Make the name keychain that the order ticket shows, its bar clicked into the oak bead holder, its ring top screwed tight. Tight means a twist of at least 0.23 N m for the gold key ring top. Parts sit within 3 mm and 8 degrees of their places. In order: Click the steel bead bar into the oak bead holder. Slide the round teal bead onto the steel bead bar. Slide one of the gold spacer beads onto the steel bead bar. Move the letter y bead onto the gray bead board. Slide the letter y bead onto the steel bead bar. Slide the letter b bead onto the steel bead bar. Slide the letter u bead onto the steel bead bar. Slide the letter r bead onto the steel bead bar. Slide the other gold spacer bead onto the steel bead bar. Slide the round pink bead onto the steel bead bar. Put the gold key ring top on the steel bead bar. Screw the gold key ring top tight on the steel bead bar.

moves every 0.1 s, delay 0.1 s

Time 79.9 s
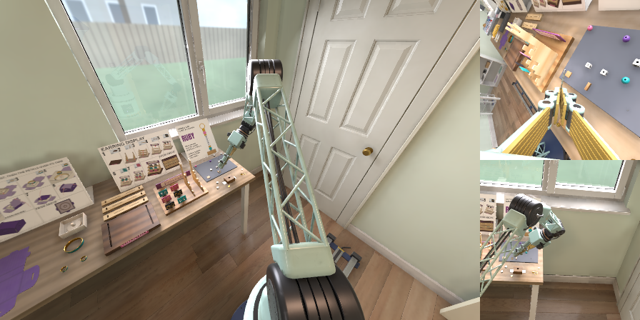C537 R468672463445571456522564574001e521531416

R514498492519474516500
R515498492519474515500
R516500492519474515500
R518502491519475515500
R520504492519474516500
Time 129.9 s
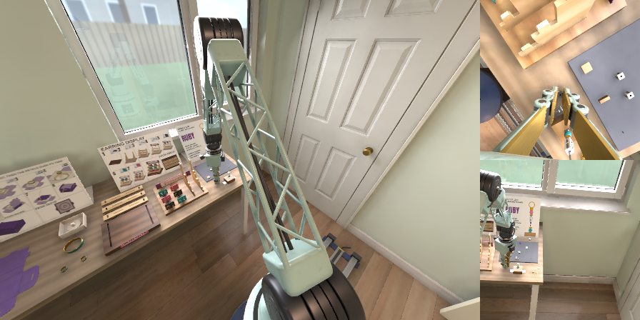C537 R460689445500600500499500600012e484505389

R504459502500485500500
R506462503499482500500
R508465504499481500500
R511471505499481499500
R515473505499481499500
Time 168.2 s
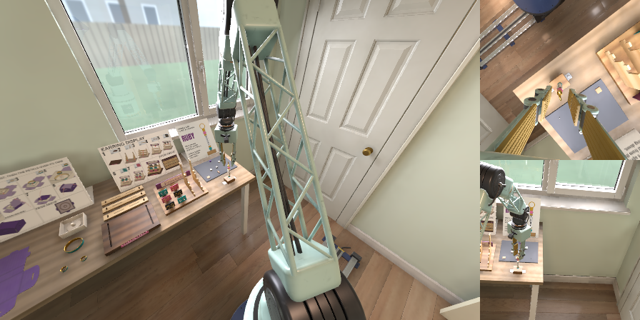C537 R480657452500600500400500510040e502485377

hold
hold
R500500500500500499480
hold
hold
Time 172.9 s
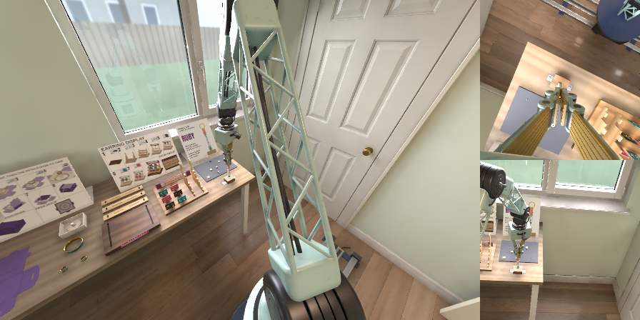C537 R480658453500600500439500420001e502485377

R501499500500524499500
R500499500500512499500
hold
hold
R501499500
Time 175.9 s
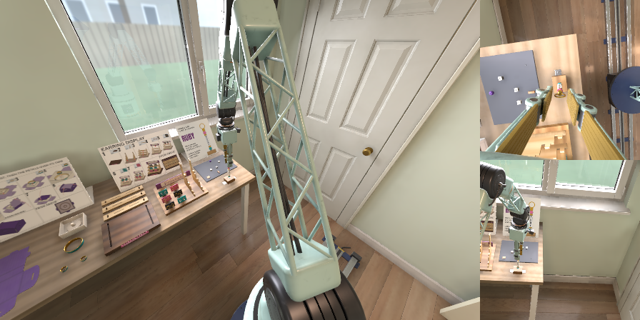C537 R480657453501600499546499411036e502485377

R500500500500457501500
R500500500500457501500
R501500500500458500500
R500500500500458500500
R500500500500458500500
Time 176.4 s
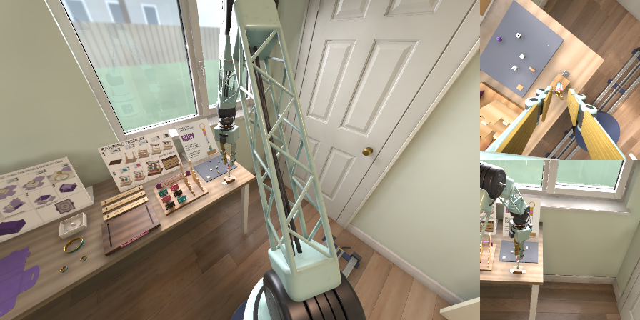C537 R480657453500600500595500469036e502485377

R500500500500458500500
R500500500500457500500
R500500500500457500500
R500500500500458500500
R500500500500458500500
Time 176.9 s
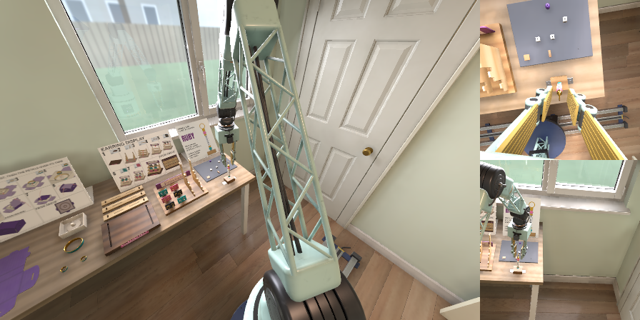C537 R480657453500600500589500545036e502485377

R500500500500458500500
R500500500499458500500
R500500500499458500500
R500500500500457500500
R500500500500457500500
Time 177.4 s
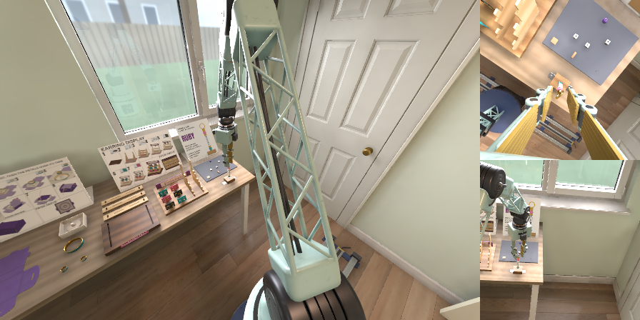C537 R480657453500600499533501595036e502485377

R500500500500458500500
R500500500500458500500
R500500500500457500500
R500500500500457501500
R500500500500458501500
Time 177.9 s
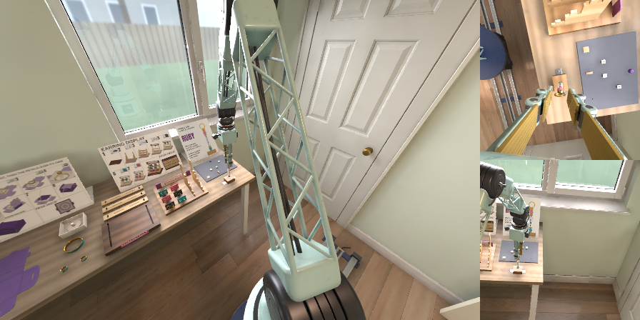C537 R480657453501600500456500590036e502485377

R500500500500458500500
R500500500500458500500
R500500500500457500500
R501500500500458500479
R500500500500463500500
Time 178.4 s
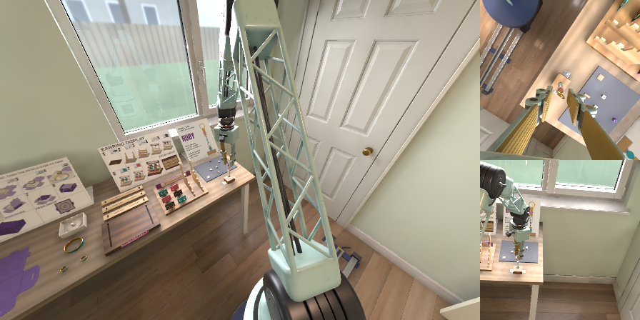C537 R480657453500600500406500534036e502485377

R500500500500469500500
R500500500500481500500
hold
hold
R500500500500501500485
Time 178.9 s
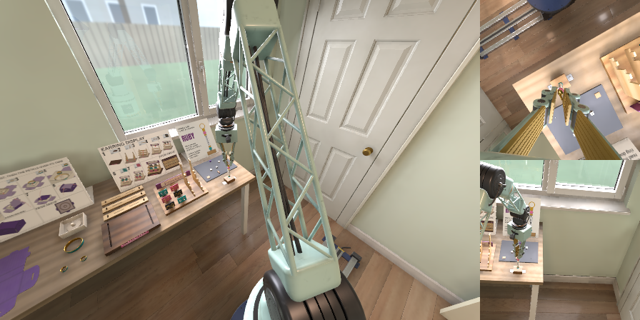C537 R480657453500600500400500497015e502485377

hold
hold
hold
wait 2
R501499500500510500500
R501499500500522500500
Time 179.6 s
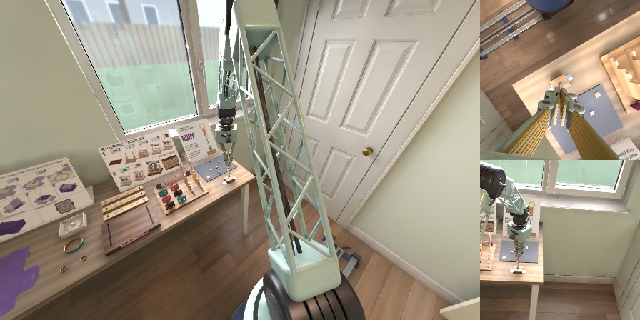C537 R480657453500600500400500497002e502485377

R501499500500532500500
R501499500500538499500
R500499500500542499500
R500499500500542500500
R501499500500542500500
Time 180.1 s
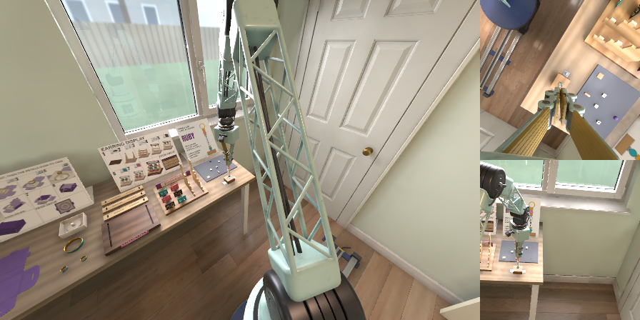C537 R480657453500600500414501551002e502485377

R501499500500542500500
R500499500500542499500
R500499500500541499500
R500499500500541500500
R501499500500541500500
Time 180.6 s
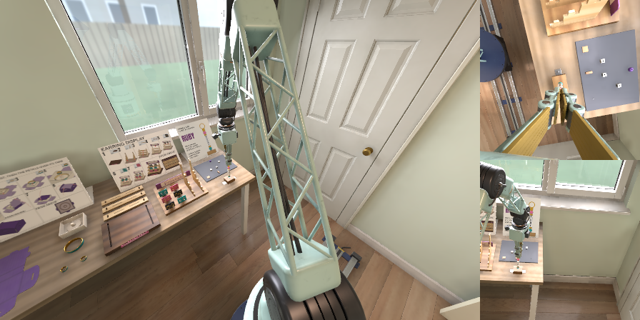C537 R480657453500600499473501596002e502485377

R500499500500541499500
R500499501500541499500
R500499501500541499500
R500499501500542500500
R500499501500542499500
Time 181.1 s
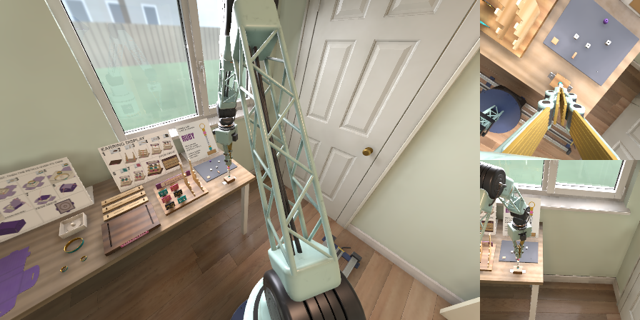C537 R480657453500600499546501589002e502485377

R501499501500541499500
R500499501500541499500
R500499501500541500500
R500499501500541500500
R501499501500541499500
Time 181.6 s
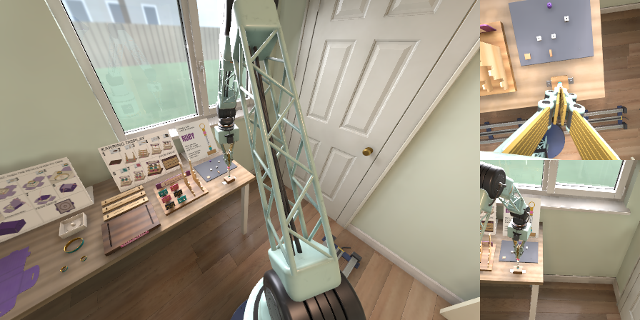C537 R480657452500600499594500533002e502485377

R501499501500541499500
R501499501500542499500
R501499501500542500500
R501499501500541500500
R501499501500541500500
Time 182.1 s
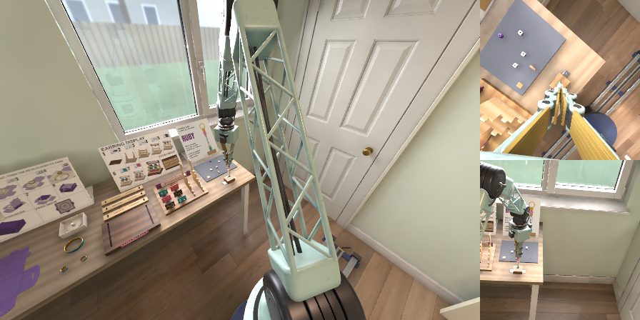C537 R480657452500600499591500459002e502485377

R501499501500541499500
R501499501500541499500
R501499501501541499500
R501499501501541499500
R501499501501542499500
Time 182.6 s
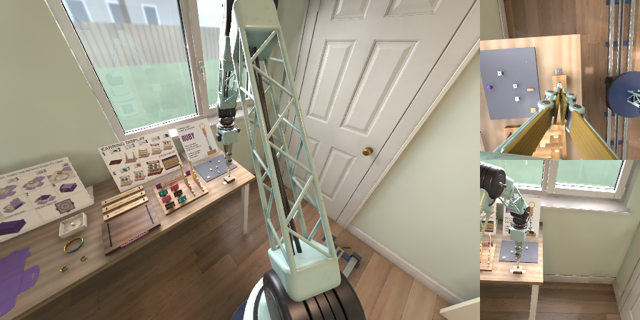C537 R480658452500600499539499408002e502485377

R501499501500542499500
R502499501500541499500
R502499500500541499500
R501499500500541499500
R501499500500541499500
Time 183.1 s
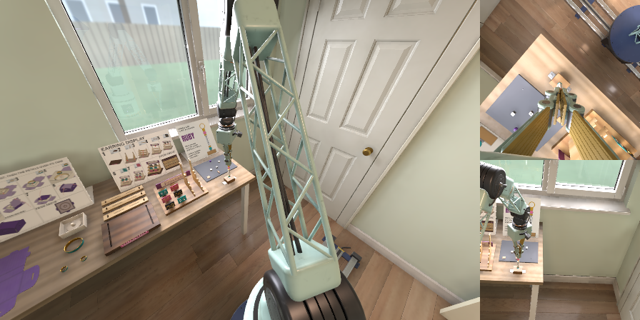C537 R480658453499600499465499406002e502485377

R501499500500539499500
R501499500500533499500
R501499500500524499500
R501499500500512499500
hold
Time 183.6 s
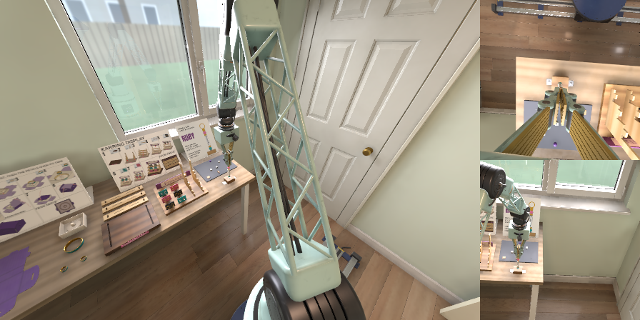C537 R480658453500600500417500445002e502485377

hold
R501499500499500500530
hold
hold
hold
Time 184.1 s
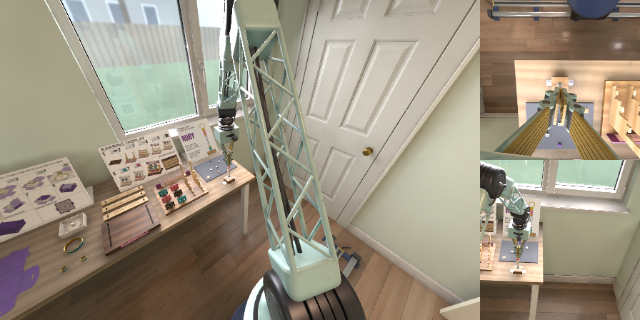C537 R480658453500600499414499448003e502485377

hold
hold
hold
R500500500500494500500
R500500500500486500500
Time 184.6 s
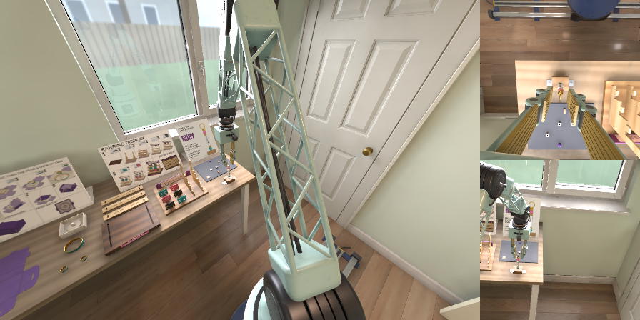C537 R480657453500600499415500448036e502485377

R500501500500479500500
R500501500500474500500
R500500500500468500500
R500499500500462500500
R500500500500458500500
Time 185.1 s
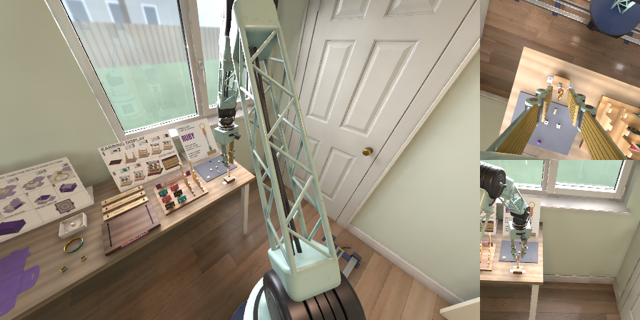C537 R480657453500600499442500419036e502485377

R500500500500457500500
R500500500500457500500
R500500500500458500500
R500500500500458500500
R500500500500458501500
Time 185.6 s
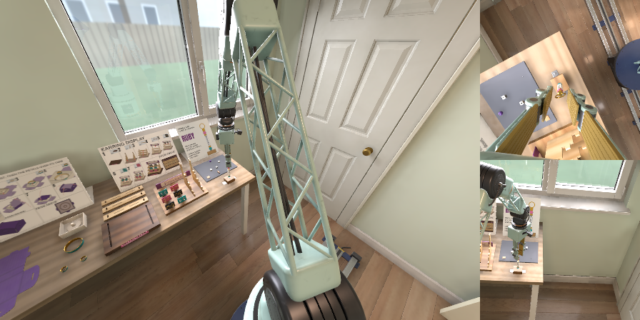C537 R480657453501600500515500401036e502485377

R500500500499457501500
R500500500499457500500
R500500500500458500500
R500500499500458500500
R501500500500457500500
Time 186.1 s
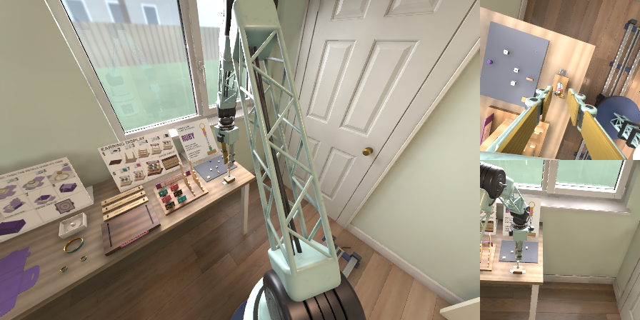C537 R480657453500600499580499440036e502485377

R500500501500457500500
R500500500500458500500
R500500500500458500500
R500500500500458500500
R500500500500458500500
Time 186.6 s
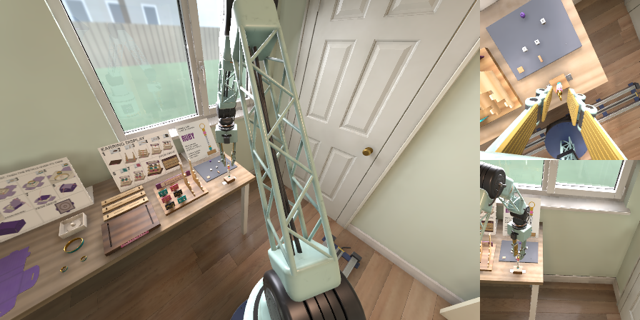C537 R480657453501600500599500513036e502485377

R500500500500457500500
R500500500499457500500
R500500500499457500500
R500500500500458500500
R500500500500458501500
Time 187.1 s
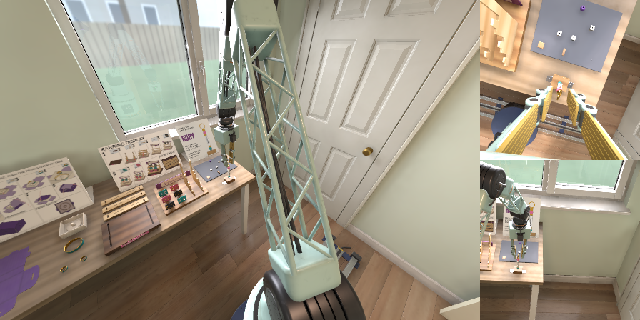C537 R480657453501600499561500579036e502485377

R500500500500458501500
R500501500500458500500
R500500499500457500500
R500499500500457500500
R500500501500458500500
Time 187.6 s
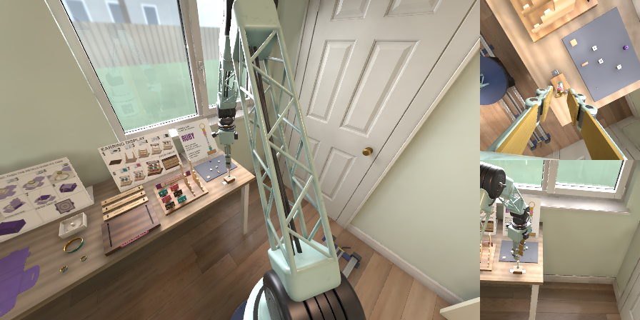C537 R480657453500600500489500599036e502485377

R500500500500458500500
R500500500500458500500
R500500500500458500500
R500500500500457500500
R500500500499457500500
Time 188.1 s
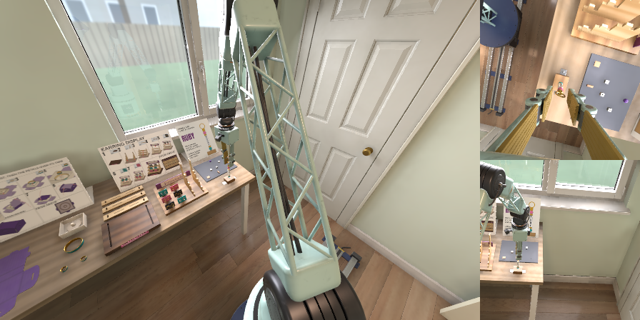C537 R480657453500600500422500563036e502485377

R500500500499459500479
R500500500500466500500
R500500499500474501500
R500500500500486501500
hold
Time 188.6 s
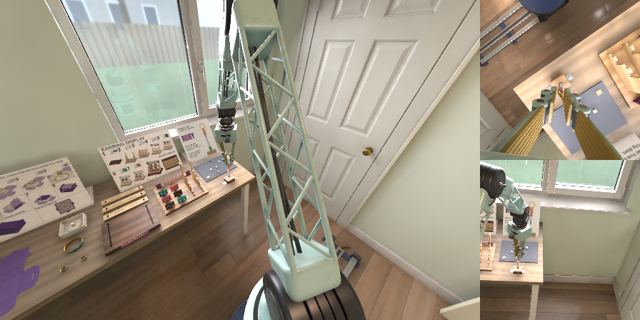C537 R480657453500600500400500501015e502485377

hold
R500500500500501500485
hold
hold
hold
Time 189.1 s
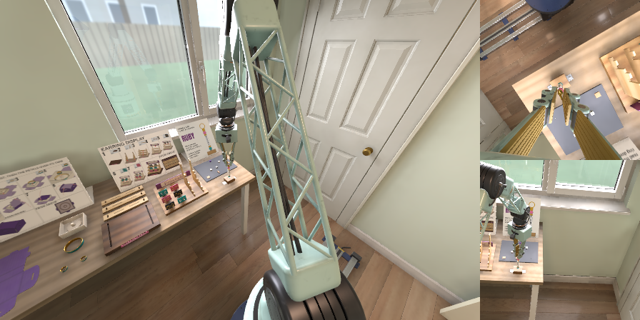C537 R480658453500600499400500498012e502485377

hold
hold
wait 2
R501499500500510500500
R501499500500522499500
R501499500500532499500
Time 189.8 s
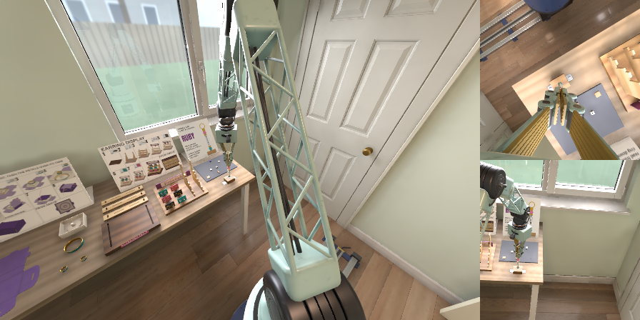C537 R480658453500600499400500503001e502485377

R500499500500538499500
R500499500501541500500
R500499500501541500500
R501499500500533499500
R500499500500522499500
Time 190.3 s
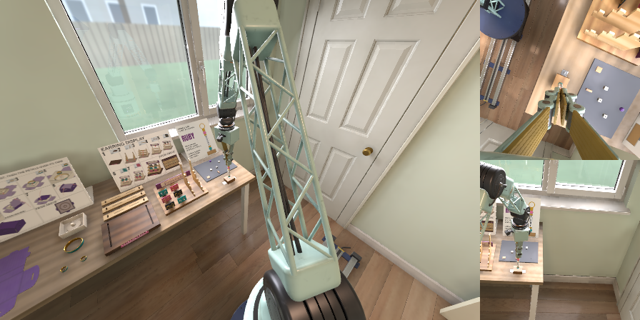C537 R480658453500600500423500564001e502485377

R500499500500515499500
R500499500501513499500
R500499500500514500500
R500499500500514500500
R500499500500514499500
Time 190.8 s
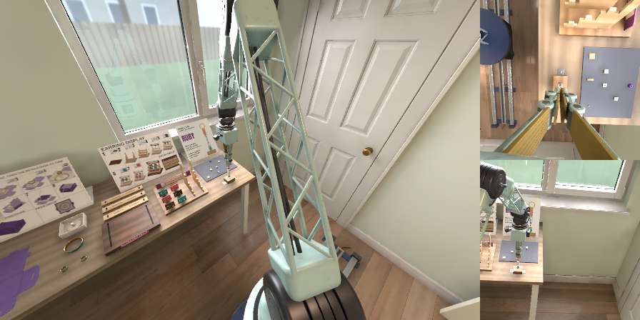C537 R480658453500600499448501585002e502485377

R500499500500514499500
R500499500500514499500
R500499500500514500500
R500499500501514499500
R500499500501514499500
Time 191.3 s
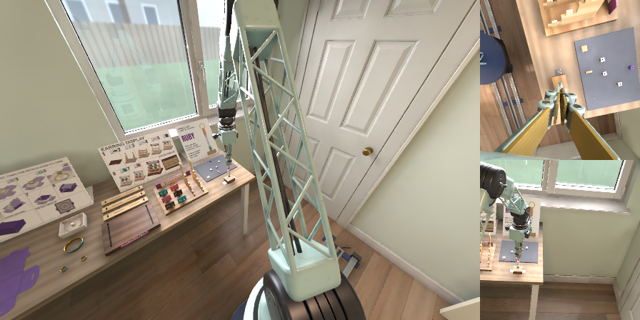C537 R480658453500600499471501596002e502485377

R500499500500518499500
R500499501500529500500
R500499501500538499500
R500499500500541499500
R500499501500541499500
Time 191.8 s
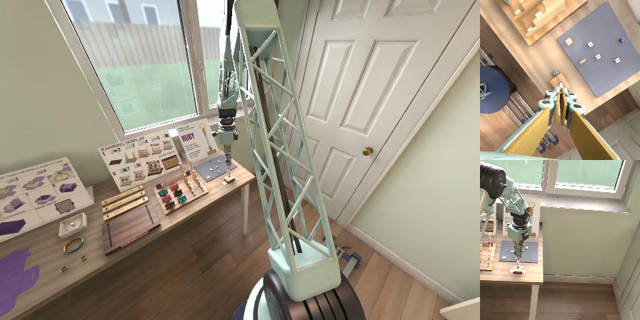C537 R480658453500600500516501599002e502485377

R500499501500541499500
R500499501500539499500
R500499501500529499500
R500499501500520500500
R500499501500515500500
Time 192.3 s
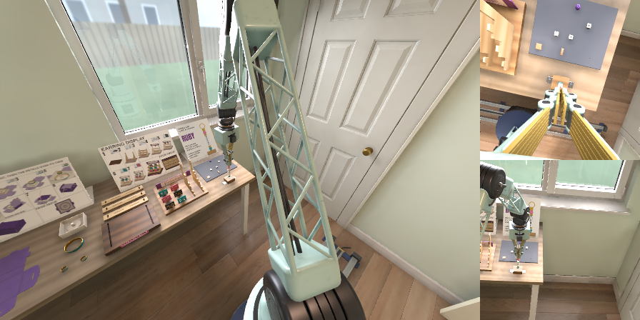C537 R480658452500600500574500567001e502485377

R500499501500514500500
R500499501500513499500
R500499501500515499500
R500499501500523500500
R501499501500534500500
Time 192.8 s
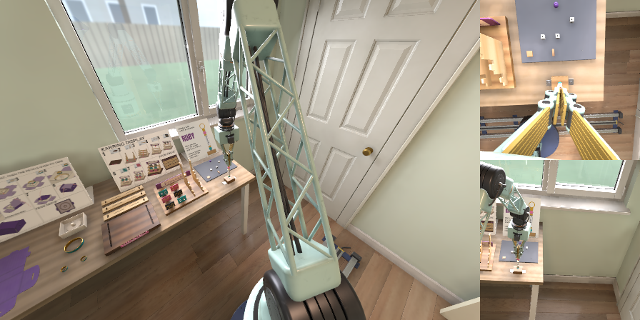C537 R480658452500600500590500544001e502485377

R501499501500540500500
R500499501500541499500
R501499501500541499500
R501499501500541500500
R501499501500541500500
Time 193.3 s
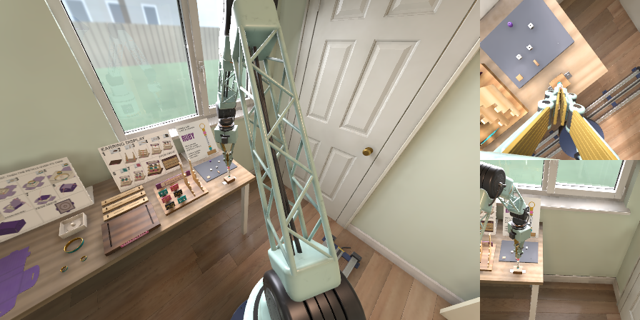C537 R480658452500600500597499477002e502485377

R501499501500542500500
R501499501500542499500
R501499501500541500500
R501499501500536500500
R502499501500526500500
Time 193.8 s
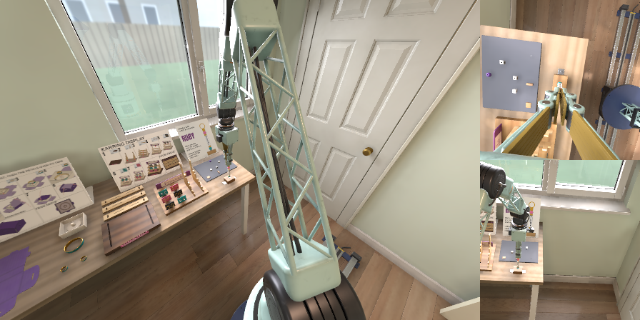C537 R480658452500600499555499417002e502485377

R501499501500517499500
R501499501500514499500
R501499501500514499500
R502499501500514500500
R502499501501517499500
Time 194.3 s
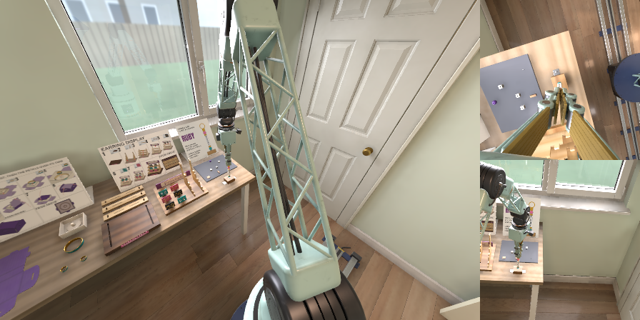C537 R480658453500600499522499402002e502485377

R502499501501526499500
R501499500500536499500
R502499500500540499500
R501499500500541499500
R502499500500541499500
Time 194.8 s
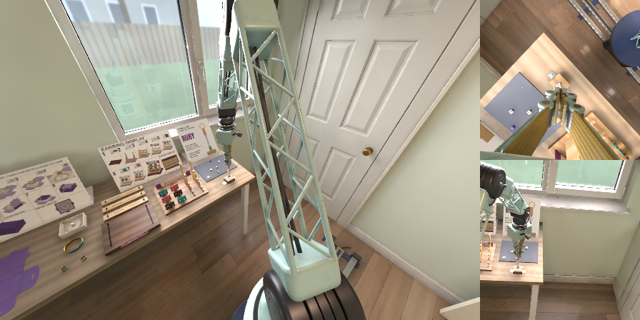C537 R480658453500600499470499405002e502485377

R502499500500540499500
R502499500500530499500
R501499500500517499500
R501499500500510499500
R501499500500508500500
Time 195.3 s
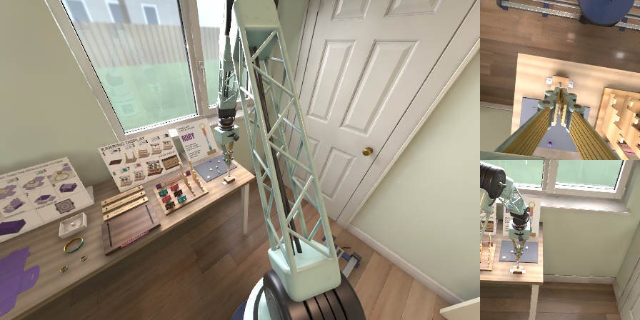C537 R480658453500600500422500437001e502485377

R501499500500508500500
R501499500499508500500
R501499500500505499500
hold
hold
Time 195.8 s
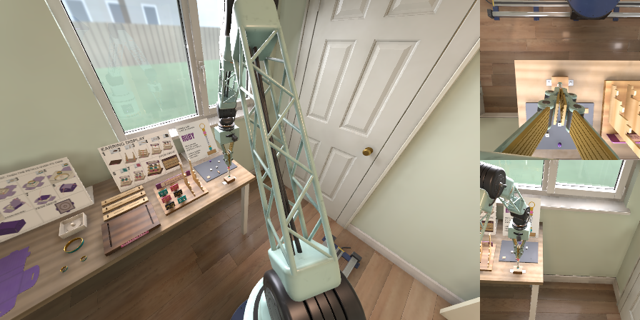C537 R480658453500600500414500448002e502485377

R501499500499500500530
hold
hold
hold
hold
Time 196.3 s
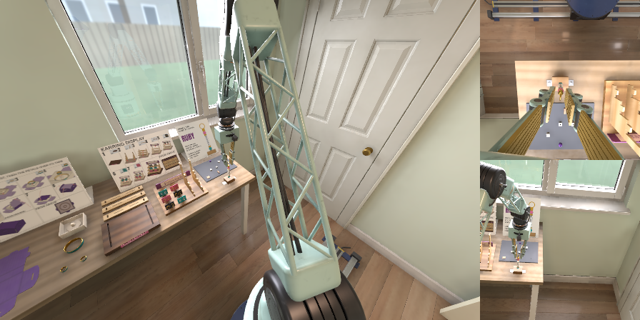C537 R480657453500600499414500449032e502485377

hold
R500500500500499500500
R500500500500493500500
R500500500500485500500
R500501500500478500500
R500501500500474500500
